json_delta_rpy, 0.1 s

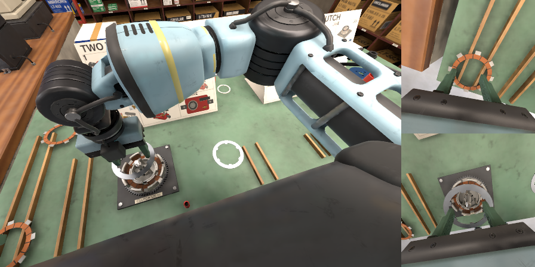R 409 101 127, -1 0 -100, -1 -100 0, 64. L 321 465 56, -1 1 -100, 15 -99 -1, 54. Base. Camera 203 -21 478, 53 -17 -83, -30 -95 0

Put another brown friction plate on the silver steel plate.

{"right": {"position": {"x": -2.2, "y": -0.3, "z": -10.2}, "grip": 0.61}, "left": {"position": {"x": -3.4, "y": -6.6, "z": -8.8}}}
